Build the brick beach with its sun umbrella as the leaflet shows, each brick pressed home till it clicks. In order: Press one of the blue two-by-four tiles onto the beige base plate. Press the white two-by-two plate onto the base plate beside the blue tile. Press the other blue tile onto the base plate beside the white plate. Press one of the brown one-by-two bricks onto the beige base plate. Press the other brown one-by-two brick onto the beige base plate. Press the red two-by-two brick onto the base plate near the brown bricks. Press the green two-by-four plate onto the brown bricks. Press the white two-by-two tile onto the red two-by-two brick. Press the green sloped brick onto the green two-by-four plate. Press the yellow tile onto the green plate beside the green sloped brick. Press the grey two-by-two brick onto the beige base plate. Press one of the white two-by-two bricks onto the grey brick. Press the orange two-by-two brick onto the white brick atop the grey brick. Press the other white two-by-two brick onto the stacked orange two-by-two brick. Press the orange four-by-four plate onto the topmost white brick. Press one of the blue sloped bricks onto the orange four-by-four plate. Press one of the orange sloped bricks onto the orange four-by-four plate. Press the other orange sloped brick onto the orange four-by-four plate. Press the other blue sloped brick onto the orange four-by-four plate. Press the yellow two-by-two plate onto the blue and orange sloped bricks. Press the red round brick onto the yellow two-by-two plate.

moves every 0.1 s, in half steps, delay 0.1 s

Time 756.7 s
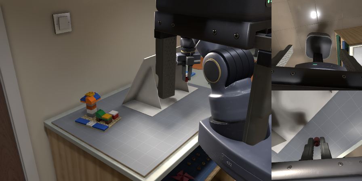C523 R556611542500600501599500517014e533507487 L517536316500600500445500583110e595483321

R429402442498482500500
R427402446498480500500
R425400448500480500500
R423402451500482500500
R420404455498480502500
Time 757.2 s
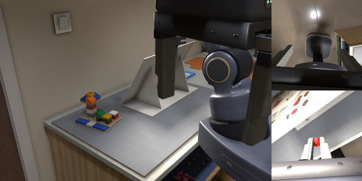C523 R536585527500600501594500535014e539486462 L516536316500600500445500583110e595483321

R414414457498478502500
R408426459500478500500
R402450460500478500500
R400476464498478500500
R398502470498476500500
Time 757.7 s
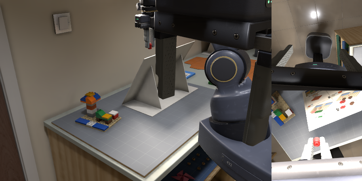C523 R510566516500600500585500553014e549480453 L517536316500600500445500583110e595483321

R393522476500476502500
R395542482500476502500
R395558484500476502500
R396570490502478502500
R396576496502478502500
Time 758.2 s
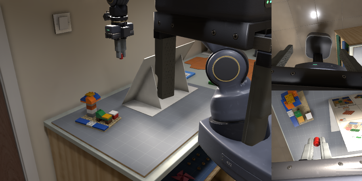C523 R480576510501600500571500571014e534487458 L516536316500600500445500583110e595483321

R396580500500478502500
R398580504500480502500
R403578508500482502500
R413576511502482502500
R437570510502486502500
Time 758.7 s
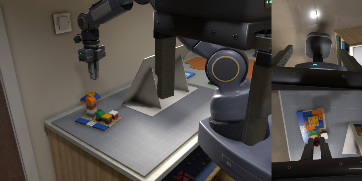C523 R451598511501600499556500583014e510506465 L516536316500600500445500583110e595483321

R463558508500492502500
R488536505
R500520502
R504508500502500500500
hold
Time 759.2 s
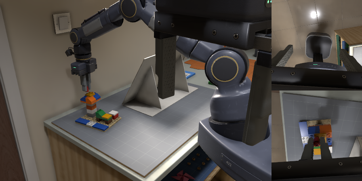C523 R444610512500600500551501586014e501520469 L516536316500600500445500583110e595483321

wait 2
R502498500
R502502500
R504510500
R504512502
R502508504
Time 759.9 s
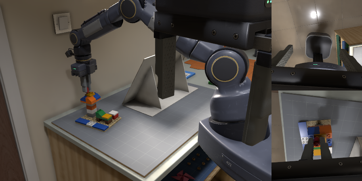C523 R444611512500600500551500586014e501520469 L516536316500600500445500583110e595483321

R500502502
R500500500
hold
R504500498
hold
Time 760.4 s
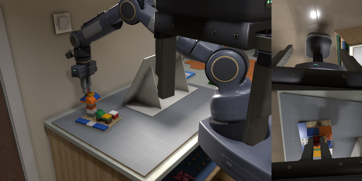C523 R444613513500600500551500586014e500522469 L516536316500600500445500583110e595483321

R504504500
R502508500
R502510500
R504508500
hold
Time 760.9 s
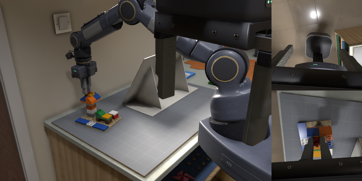C523 R444614512500600500551500586014e500522469 L517536316500600500445500583110e595483321

hold
R504504500500500500510
R504500500500500500508
R504498500
hold
hold
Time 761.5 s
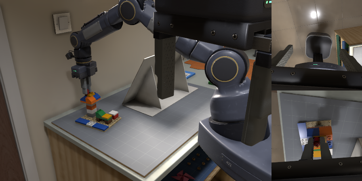C523 R444614513500600500551500586018e500522469 L516536316500600500445500583110e595483321

R502494498
R502486498
R502476500
R502456500
R506440496500500500540
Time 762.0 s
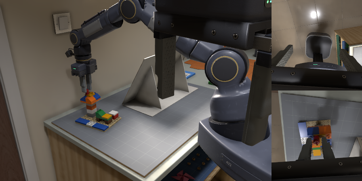C523 R444610513500600500551500586022e501521469 L516536316500600500445500583110e595483321

R519430489500500500540
R533432478500500500540
R554440463500500500540
R571456452500500500540
R577474448500500500540
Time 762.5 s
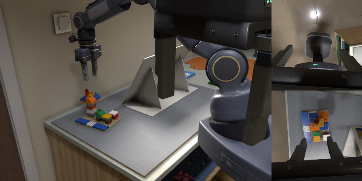C523 R450595508500600500551500586046e509506464 L516536316500600500445500583110e595483321

R571490452498500500539
R552498465
R533498480
R517498491
R506498496
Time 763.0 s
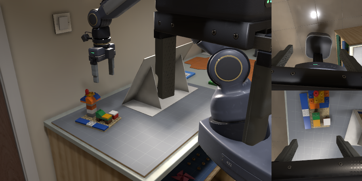C523 R466592497499600500551500586098e522493459 L516536316500600500445500583110e595483321

hold
hold
hold
hold
hold
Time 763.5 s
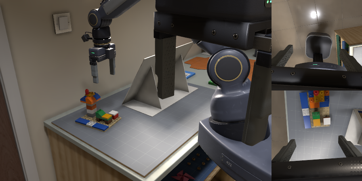C523 R466592497500600500551500586100e522493459 L516536316500600500445500583110e595483321

hold
hold
hold
hold
hold
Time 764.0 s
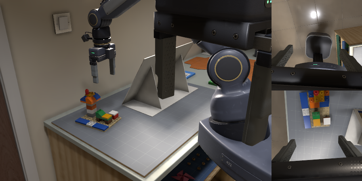C523 R466592497500600500551500586100e522493459 L516536316500600500445500583110e595483321

done
